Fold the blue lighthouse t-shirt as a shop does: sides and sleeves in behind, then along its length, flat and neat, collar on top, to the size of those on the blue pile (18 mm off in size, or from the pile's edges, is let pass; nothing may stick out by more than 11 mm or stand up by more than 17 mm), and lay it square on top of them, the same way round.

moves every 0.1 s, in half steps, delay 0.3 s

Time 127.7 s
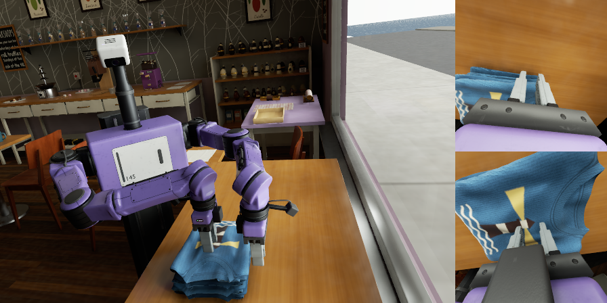C521 R473641432500600500480500402036e390600433 L506637408499600500480500402022e500586492

Re499512501
hold
hold
hold
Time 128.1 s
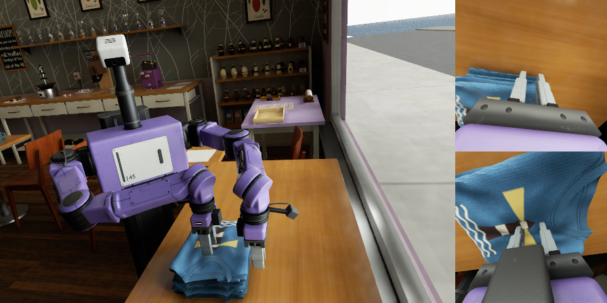C521 R472643432500600500480500402036e389601433 L506639408499600500480500402022e500587492

hold
R497500500
R497492500
R499482499 L500502500
R499472499
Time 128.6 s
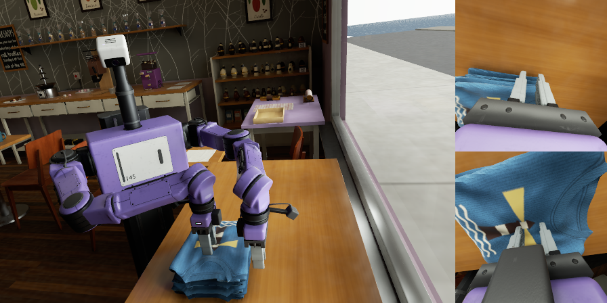C521 R472643432501600500480500402036e389602433 L506639408499600500480500402022e500587492

R497460500 L500504500
R497454500 L500504500
R494454500e497478497 L500506500
R490460498 L499506501
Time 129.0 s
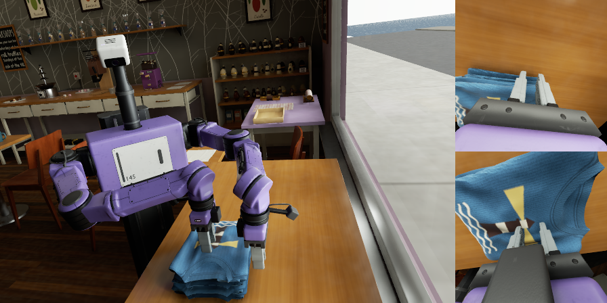C521 R472639432500600500480500402036e389599432 L506639408499600500480500402022e500587492

R473466492 L499508501
R451474486 L499508501
R428480480 L499508499
R417486477e420496466 L497506500
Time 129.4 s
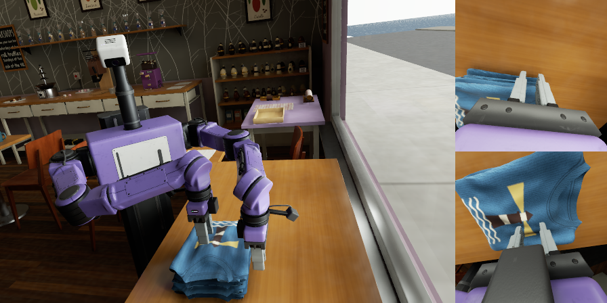C521 R471632432500600500480500402036e389596432 L506640408499600500480500402022e500587492

R417492477e419504470 L497506500
R424498481e428512477 L499508501
R430508484501500501500 L499508501
R435516487 L500508500
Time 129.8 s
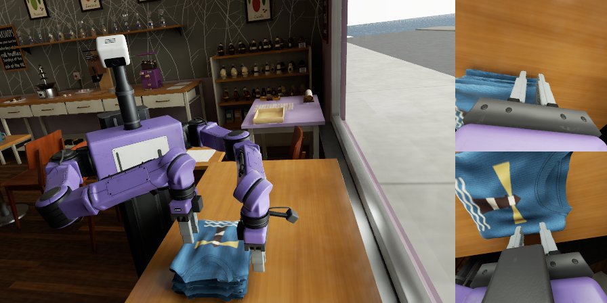C521 R459629429501600499480500402036e379593427 L506641408499600500480500402022e500588492

R441526490 L497508500
R451530492 L497508500
R465532495 L497508500
R479534498 L499508501
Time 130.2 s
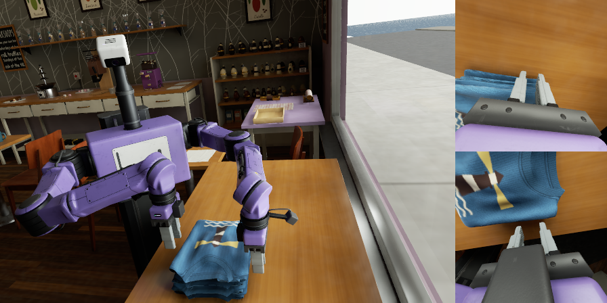C521 R446631426501600500479500402036e364596423 L506643408499600500480500402022e500588492

R489536500e489530503 L499506501
R496536501 L499506501
R497538500
R499536499 L499504501
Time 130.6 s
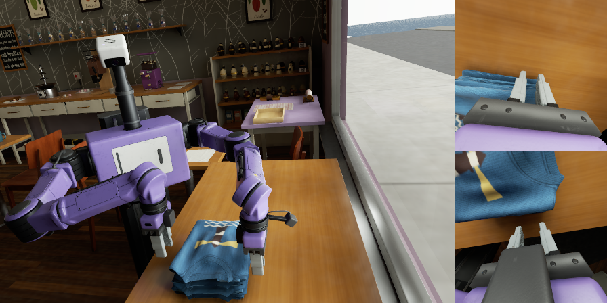C521 R442636425501600500480500402036e360599423 L505644408499600500480500402022e501589492

R500532500
R500528500 L499504501
R500520500
R499514501
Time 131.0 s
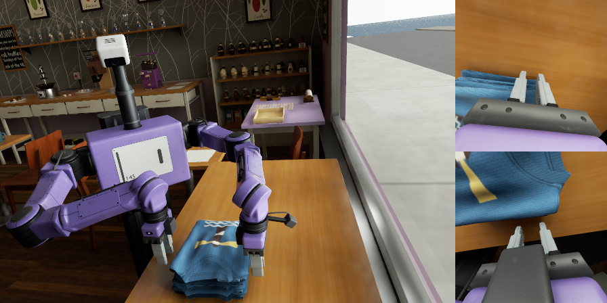C521 R441643425500600500480500402036e359604423 L505645409499600500480500402022e501589492

R499508501
hold
hold
hold
